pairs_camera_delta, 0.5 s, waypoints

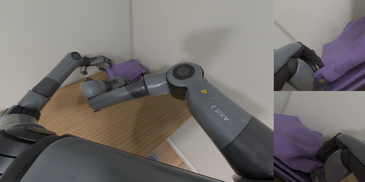R -96 -30 586, 17 32 93, 72 -69 10, 27, tips 17 28 123, 26 71 125, 6 72 124, -14 66 121. L -224 -181 700, 35 28 90, -74 67 8, 33, tips 17 -22 124, 26 -71 124, 6 -71 124, -15 -71 121. Base. Head 14 52. Camera 519, 0 -61 -79

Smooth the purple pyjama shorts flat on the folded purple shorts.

R: position x=-9 y=+4 z=-3 rotation rx=-5.9 ry=-4.4 rz=+2.0 grip=+1 thumb thumb_x=+0 thumb_y=-1 thumb_z=+0 index index_x=+0 index_y=+0 index_z=+0 middle middle_x=+0 middle_y=-1 middle_z=+0 ring ring_x=+0 ring_y=+0 ring_z=+0 | L: position x=-10 y=+6 z=-3 rotation rx=-5.9 ry=-5.4 rz=+4.8 grip=-1 thumb thumb_x=+0 thumb_y=-1 thumb_z=+0 index index_x=+0 index_y=+0 index_z=+0 middle middle_x=+0 middle_y=-1 middle_z=+0 ring ring_x=+0 ring_y=+0 ring_z=+0 | base forward=+0 left=+0 turn_left=+0.0 | head pan=+0.1 tilt=+0.0
